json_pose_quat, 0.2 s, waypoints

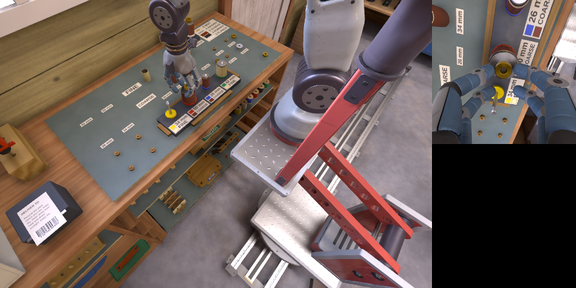R 641 152 936, 0 0 -100, -98 -22 0, 27, tips 19 -21 147, 18 22 147, -18 21 147, -18 -21 147. Base. Camera 228 465 1444, 32 -38 -87, -75 -66 1
{"arm": {"position": [0.641, 0.152, 0.936], "rotation": [0.002, 0.780, -0.626, -0.001], "gripper": 0.027, "thumb": [0.019, -0.021, 0.147], "index": [0.018, 0.022, 0.147], "middle": [-0.018, 0.021, 0.147], "ring": [-0.018, -0.021, 0.147]}, "base": [0.000, 0.000, 0.000]}

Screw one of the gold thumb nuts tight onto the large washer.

{"arm": {"position": [0.643, 0.152, 0.936], "rotation": [0.002, 0.754, -0.656, -0.001], "gripper": 0.007, "thumb": [0.019, -0.016, 0.147], "index": [0.018, 0.018, 0.147], "middle": [-0.018, 0.017, 0.146], "ring": [-0.018, -0.017, 0.147]}}
